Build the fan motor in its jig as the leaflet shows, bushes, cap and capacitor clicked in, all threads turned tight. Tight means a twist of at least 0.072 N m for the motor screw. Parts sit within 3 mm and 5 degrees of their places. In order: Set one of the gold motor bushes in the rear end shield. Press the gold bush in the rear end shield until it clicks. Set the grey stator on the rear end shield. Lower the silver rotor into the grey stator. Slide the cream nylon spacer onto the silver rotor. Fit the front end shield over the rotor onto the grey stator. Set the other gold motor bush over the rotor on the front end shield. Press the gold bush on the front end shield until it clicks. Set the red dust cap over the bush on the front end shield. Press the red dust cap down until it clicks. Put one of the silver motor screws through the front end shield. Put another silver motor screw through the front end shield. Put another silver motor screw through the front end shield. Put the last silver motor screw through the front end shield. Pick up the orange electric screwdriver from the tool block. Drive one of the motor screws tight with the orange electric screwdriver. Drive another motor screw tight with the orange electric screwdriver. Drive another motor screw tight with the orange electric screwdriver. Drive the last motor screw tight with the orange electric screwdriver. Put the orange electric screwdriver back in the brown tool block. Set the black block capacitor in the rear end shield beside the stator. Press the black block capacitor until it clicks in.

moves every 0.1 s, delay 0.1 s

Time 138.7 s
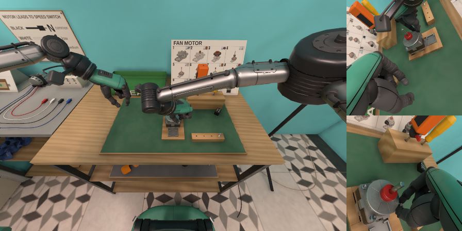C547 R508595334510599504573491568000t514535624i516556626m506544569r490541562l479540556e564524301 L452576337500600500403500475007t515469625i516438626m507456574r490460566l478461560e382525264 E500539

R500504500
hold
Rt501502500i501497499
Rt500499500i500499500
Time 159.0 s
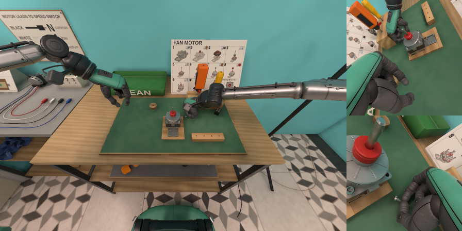C547 R522610353501600500451501587000t518539606i519553608m506544565r490541558l478541552e598528288 L452576337500600500403500475007t515469625i516438626m507456574r490460566l478461560e382525263 E500539

R500497500
hold
hold
R500496499
R500493499
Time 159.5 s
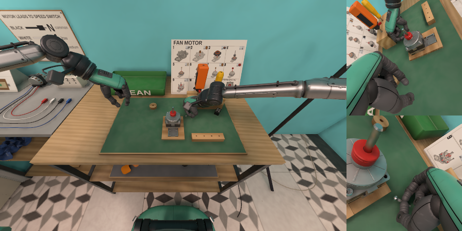C547 R522609353501600500451501587000t518539606i519553608m506544564r490542557l478541552e599527288 L452576337500600500403500475007t515469625i516438626m507456574r490460566l478461560e382525263 E500539

R500490496500499500500
R501490491500498500500
R502490480500496500500
R503492468500494500500
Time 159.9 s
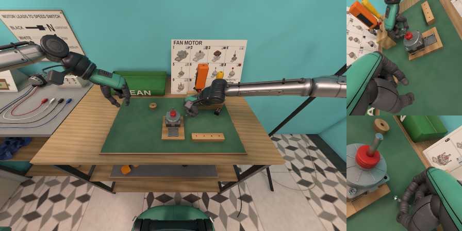C547 R522605350501600500449500586000t518539606i519553608m506544564r490542557l478541552e600526287 L452576337500600500403500475007t515469625i516438626m507456574r490460566l478461560e382525263 E500539

R504495457500492500500e521495481
R504498451500491500500e522497479
R504500450500490500500e520500479
R504502454499491500500e520503479
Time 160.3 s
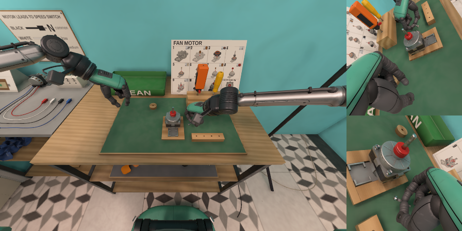C547 R523604333501600501440500580000t518539606i519553608m506544564r490542557l478541552e608524280 L452576337500600500403500475007t515469625i516438626m507456574r490460566l478461560e382525263 E500539

R503501463499493500500e515503483
R502501473499495500500e510502488
R501501485
hold
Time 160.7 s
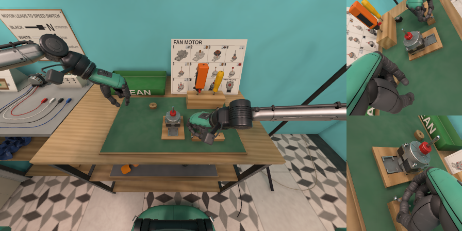C547 R524604319501600500433500574000t518539606i519553608m506544564r490542557l478541552e615525272 L452576336500600500403500475007t515469625i516438626m507456574r490460566l478461560e382525263 E500539

hold
hold
R499502500499499501500
R499504501499498501500
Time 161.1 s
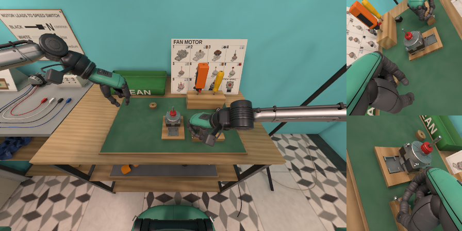C547 R525604319501600500433501574000t518539606i519553608m506544564r490542557l478541552e615525271 L452575336500600500403500475007t515469625i516438626m507456574r490460566l478461560e382525263 E500539

R499505501499499501500
R500504501499499501500
R500503500
R500503500
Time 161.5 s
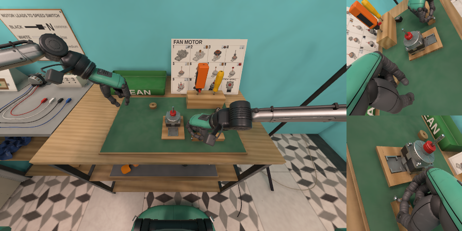C547 R524606319499600498431501573000t518539606i519553608m506544564r490542557l478541552e615526272 L452575336500600500403500475007t515469625i516438626m507456574r490460566l478461560e382525263 E500539

Rt500503499i501496498r500501500
Rt500502499i501497498
Rt500501500i500499500r500501500
Rt500499500i500501500r500499500
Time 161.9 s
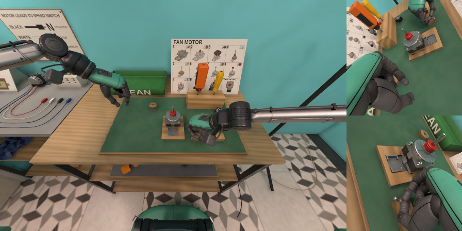C547 R524606319499600498431501573000t518539606i519553608m506544564r490542557l478541552e615526272 L452575336500600500403500475007t515469625i516438626m507456574r490460566l478461560e382525263 E500539

Ri499502500r500499500
Rt500498500i499503500
Rt500494500i499506500m500500502r500500502l500499502
Rt500492501i499508500m500499505r500499504l500500503
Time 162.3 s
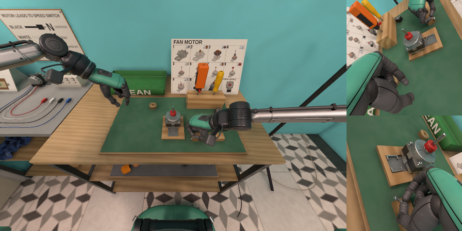C547 R524606319499600498431501573000t518538606i519556608m506544564r490541557l478541552e615526272 L452575336500600500403500475007t515469625i516438626m507456574r490460566l478461560e382525263 E500539

Ri499507500l500499503
Rt500497500m500500506l500500503
Rm500500505r500500502l500500503
Rm500500504r500500502l500500502
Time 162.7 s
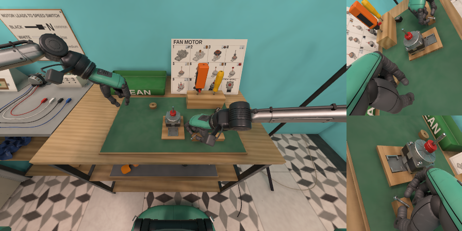C547 R524606319499600498431501573008t518531607i518564608m506544571r490540561l478540556e615526272 L452575336500600500403500475007t515469625i516438626m507456574r490460566l478461560e382525263 E500539

Rr500500502
Rr500500502l501500501
Rr500500502
Rr500500502l500500501
Rl500499501
R500497500r500500501
R500493500
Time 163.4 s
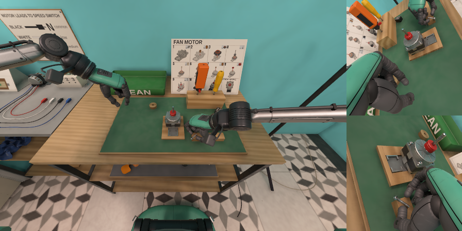C547 R524606319499600498431501573008t518531606i518564608m506543574r490540565l478540559e615526272 L452575336500600500403500475007t515469625i516438626m507456574r490460566l478461560e382525263 E500539

R500489500l501499501
R500487499
R500486500
R500487500
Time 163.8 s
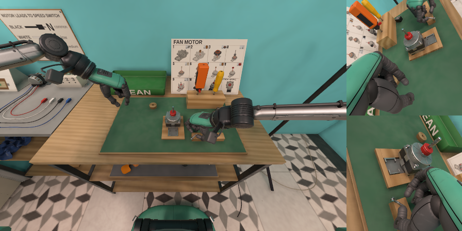C547 R524603319499600498431501573008t518531606i518564608m506543574r490540566l479539560e615525271 L452575336500600500403500475007t515469625i516438626m507456574r490460566l478461560e382525263 E500539

R500490500
hold
hold
hold
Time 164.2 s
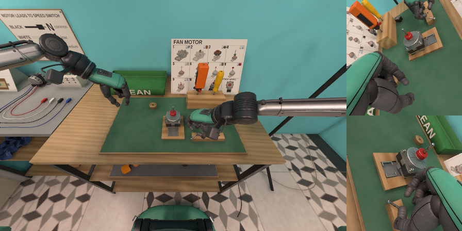C547 R524599319499600498431501573008t518531606i518564608m506543574r490540566l479539560e616524270 L452575336500600500403500475007t515469625i516438626m507456574r490460566l478461560e382525263 E500539

R500493500
R500486500
R500483500e502490496
R500486500
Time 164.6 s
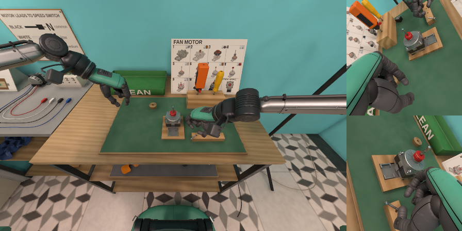C547 R524595319499600498431500573008t518531606i518564608m506543574r490540566l479539560e616523269 L452575336500600500403500475007t515469625i516438626m507456574r490460566l478461560e382525263 E500539

R500491500
hold
hold
R500500500
hold
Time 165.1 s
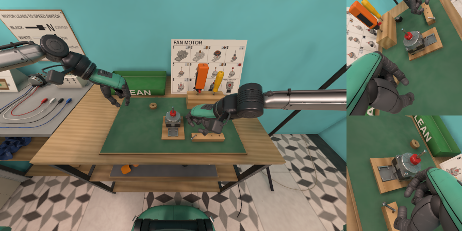C547 R524593319499600498431501573008t518531606i518564608m506543574r490540566l479539560e616521269 L452576336500600500403500475007t515469625i516438626m507456574r490460566l478461560e382525263 E500539

Rt500499501i500501502
Rt500493509i498509511
Rt501478517i497525517
Rt501466516i498533513
Rt500468507i500526504
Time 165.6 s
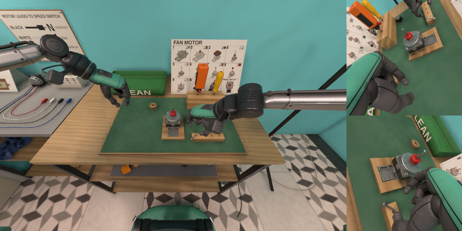C547 R524593319499600498431501573033t518516621i515583624m506543574r490540566l479539560e616521269 L452576337500600500403500475007t515469625i516438626m507456574r490460566l478461560e382525263 E500539

Rt497481500i501515498
Rt497491498
hold
Rt499498499i500503499
Rt499506501i500497501
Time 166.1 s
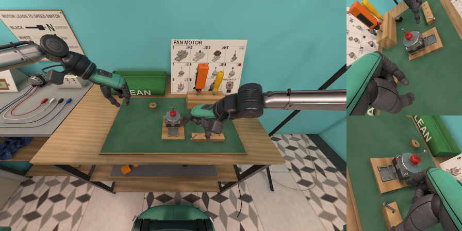C547 R524593319499600498431501573069t516489623i515603625m506543574r490540566l479539560e616521269 L452576337500600500403500475007t515469625i516438626m507456574r490460566l478461560e382525263 E500539

R499500499502500498500t500512501i500491501
R498501498504500496500t500515501i500488501
R498502497506500495500t500512500i500489500
R498502497506500495500t500512500i500490500
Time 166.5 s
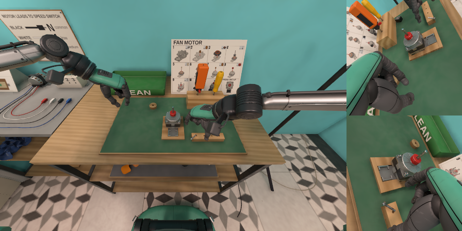C547 R524593319502600501431500573054t516500625i515594626m506543574r490540566l479539560e615521270 L452576337500600500403500475007t515469625i516438626m507456574r490460566l478461560e382525263 E500539

R498501496506500495500t500513500i500489500
R497501497506500495500t500513500i500489500
R497502497505500496500t500510500i500489500
R497502497505500496500t500509500i500488500
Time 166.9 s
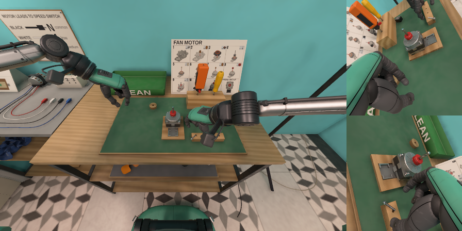C547 R523594318509599509431499573031t515516625i515581626m506543574r490540566l479539560e614520272 L452576337500600500403500475007t515469625i516438626m507456574r490460566l478461560e382525263 E500539

R498501497506500495500t500508500i500487500
R498501497506500495500t500509500i500488500
R498502497506500495500t500505500i500493500
R498502497505500495500t500504500
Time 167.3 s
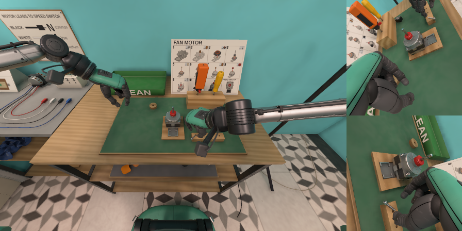C547 R522594318515597517431498573013t515526625i515565626m506543574r490540566l479539560e612520275 L452576337500600500403500475007t515469625i516438626m507456574r490460566l478461560e382525263 E500539

R498502497505500495500t500502499i500496499
R497502497506500496500t500509498i501490497m500500499r500500498l500500498
R497502497506500496500t500502500i500500499m500500501r500500501l500500499
R498502497506500495500i500504501m500500501r500500501e489497510
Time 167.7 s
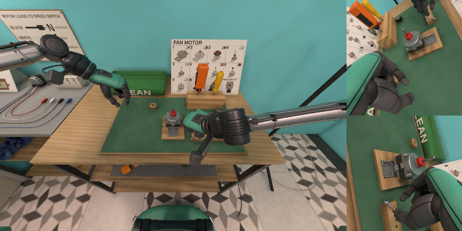C547 R522595317521595524431497572004t515532624i516558625m506543574r490540566l479539559e609520278 L452576337500600500403500475007t515469625i516438626m507456574r490460566l478461560e382525263 E500539

R498502497505500495500r500500501l500500501
R498502497505500495500
R498503497505500495500
R499503498506500495500
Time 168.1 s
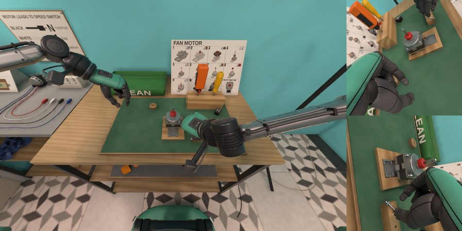C547 R521596316526591531431496572006t515532624i516562626m506544575r490540566l479539559e604520282 L452576337500600500403500475007t515469625i516438626m507456574r490460566l478461560e382525263 E500539

R498503498506500495500
R498502498506500495500
R498502498506500495500
R499503498506500495500
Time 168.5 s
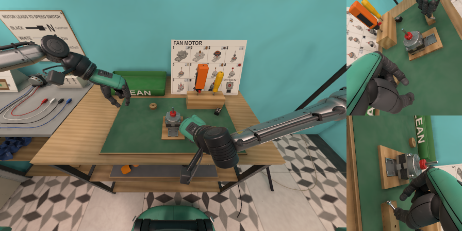C547 R520597315533586539431495572006t515532624i516562626m506544575r490540566l479539560e599521286 L452576337500600500403500475007t515469625i516438626m507456574r490460566l478461560e382525263 E500539

R499504498505500496500
R499503499505500496500
R500504499504500496500
R500504499503500497500
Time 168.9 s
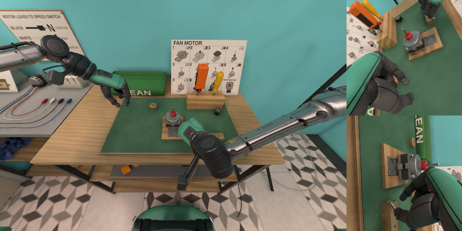C547 R520598315538581545430493571006t515532624i516562626m506543575r490540566l479539560e595522290 L452576337500600500403500475007t515469625i516438626m507456574r490460566l478461560e382525263 E500539

hold
hold
R500500500
hold
hold
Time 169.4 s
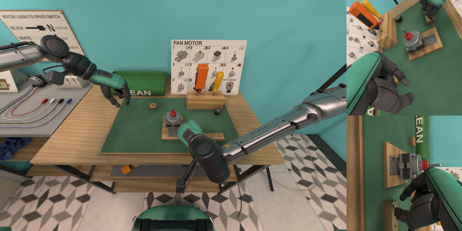C547 R520599315540578547430493571006t515532624i516562626m506544575r490540566l479539560e593523291 L452576337500600500403500475007t515469625i516438626m507456574r490460566l478461560e382525263 E500539

R499503500
R498507500e494501504
R498509500
R499508500
R499506500
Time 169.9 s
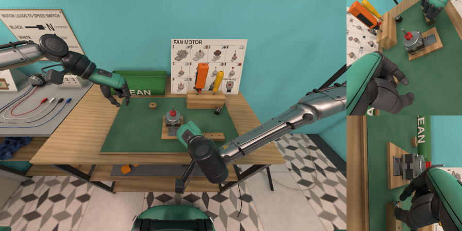C547 R520601315540579547430494571006t515532624i516562626m506543575r490540566l479539560e591523292 L452576336500600500403500475007t515469625i516438626m507456574r490460566l478461560e382525263 E500539

R500506500
R500504500
hold
hold
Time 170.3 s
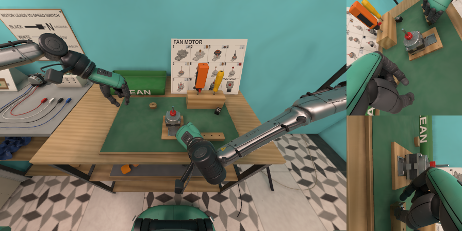C547 R519604315540579547430493571006t515532624i516562626m506544575r490540566l479539560e590525293 L452575336500600500403500475007t515469625i516438626m507456574r490460566l478461560e382525263 E500539

Rt500503500i500496500
Rt500505500i500494500
Ri500494500
Rt500505500i501494500
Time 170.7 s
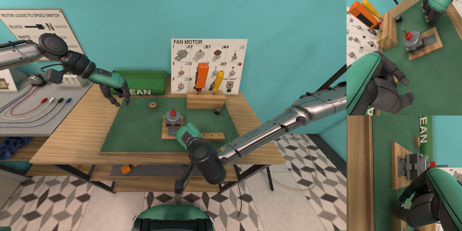C547 R519604315540579547430493571001t515535624i516558626m506543575r490540566l479539560e590525293 L452575336500600500403500475007t515469625i516438626m507456574r490460566l478461560e382525263 E500539

Rt500501499i501497499m500500499
Rt500501499r500500499l500500499
Rm500500498
Rr500500498
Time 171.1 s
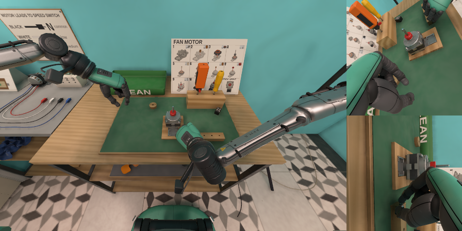C547 R519604315540579547430493571000t515535624i517556626m506544574r490540566l478539559e590525293 L452575336500600500403500475007t515469625i516438626m507456574r490460566l478461560e382525263 E500539

hold
hold
R500496500
R500492500
R500489499
